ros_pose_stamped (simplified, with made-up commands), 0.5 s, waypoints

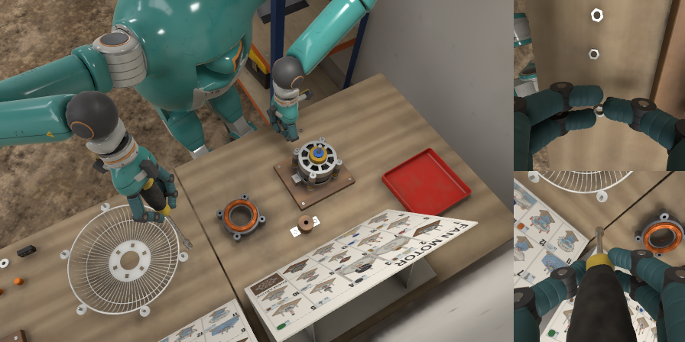R 439 -371 261, 35 0 -94, -52 83 -19, 15, tips 0 -17 145, 12 15 145, -12 16 146. L 370 22 50, -1 -1 -100, 97 -23 0, 2, tips 0 11 130, 12 -5 129, -12 -10 131. Base. Camera 777 -405 930, -37 29 -88, 66 75 -3
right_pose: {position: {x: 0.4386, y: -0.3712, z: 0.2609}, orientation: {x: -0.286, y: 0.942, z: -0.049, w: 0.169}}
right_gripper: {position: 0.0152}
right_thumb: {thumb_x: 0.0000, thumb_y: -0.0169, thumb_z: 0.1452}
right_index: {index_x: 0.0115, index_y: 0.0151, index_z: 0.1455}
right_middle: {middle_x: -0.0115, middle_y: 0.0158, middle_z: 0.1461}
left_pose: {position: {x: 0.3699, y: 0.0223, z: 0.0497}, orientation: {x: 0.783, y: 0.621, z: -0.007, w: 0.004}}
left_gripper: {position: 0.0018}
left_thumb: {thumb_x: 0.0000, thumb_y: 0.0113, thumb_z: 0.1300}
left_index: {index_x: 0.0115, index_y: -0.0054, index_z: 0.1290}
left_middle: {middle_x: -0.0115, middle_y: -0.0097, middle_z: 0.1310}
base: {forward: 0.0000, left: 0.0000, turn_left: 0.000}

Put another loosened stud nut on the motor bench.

right_pose: {position: {x: 0.4384, y: -0.3713, z: 0.2611}, orientation: {x: -0.286, y: 0.942, z: -0.049, w: 0.169}}
right_gripper: {position: 0.0005}
right_thumb: {thumb_x: 0.0000, thumb_y: 0.0032, thumb_z: 0.1362}
right_index: {index_x: 0.0115, index_y: -0.0018, index_z: 0.1376}
right_middle: {middle_x: -0.0115, middle_y: -0.0010, middle_z: 0.1392}
left_pose: {position: {x: 0.3622, y: 0.0249, z: 0.0028}, orientation: {x: 0.783, y: 0.622, z: -0.011, w: 0.004}}
left_gripper: {position: 0.0005}
left_thumb: {thumb_x: 0.0000, thumb_y: 0.0084, thumb_z: 0.1276}
left_index: {index_x: 0.0115, index_y: -0.0056, index_z: 0.1290}
left_middle: {middle_x: -0.0115, middle_y: -0.0049, middle_z: 0.1283}
base: {forward: -0.0002, left: 0.0000, turn_left: 0.000}
